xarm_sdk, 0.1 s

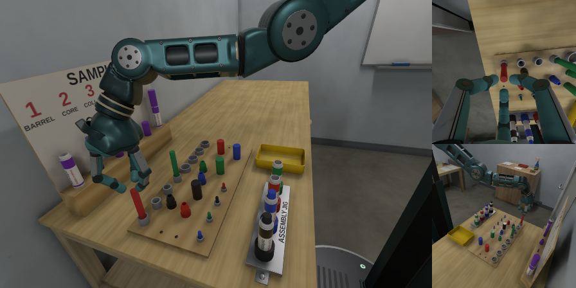R 598 277 127, 0 0 -100, -57 -82 0, 24, tips 0 -20 152, 17 10 152, -17 10 153. Base. Camera 289 520 406, 35 -79 -50, -93 -36 -6
arm.set_servo_cartesian([598.0, 277.1, 127.0, -179.9, 0.1, -34.9])
arm.set_gripper_position(137)
arm.move_thumb(0.0, -20.2, 152.1)
arm.move_index(17.5, 10.1, 152.4)
arm.move_middle(-17.5, 10.1, 152.5)
base.move(0.0, 0.0, 0.0)

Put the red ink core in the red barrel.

arm.set_servo_cartesian([598.1, 277.2, 112.9, -179.9, 0.1, -34.9])
arm.set_gripper_position(136)
arm.move_thumb(0.0, -20.5, 152.2)
arm.move_index(17.2, 9.8, 151.9)
arm.move_middle(-17.1, 9.7, 151.9)
base.move(0.1, 0.0, 0.0)
